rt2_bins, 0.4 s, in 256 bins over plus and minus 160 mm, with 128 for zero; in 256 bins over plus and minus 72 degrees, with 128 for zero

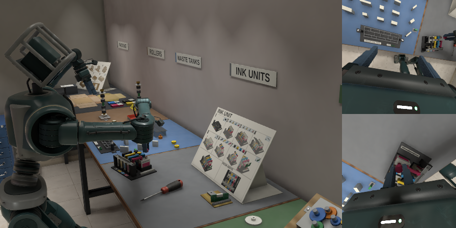R 461 2 103, 0 0 -100, -59 -81 0, 20. L 316 387 319, 33 -16 -93, -2 -99 16, 110. Base. Camera -49 -1510 703, 38 89 -27, 92 -40 -4

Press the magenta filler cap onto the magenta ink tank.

0 128 128 125 128 128 128 235 128 128 128 128 128 128 0 128 128 128
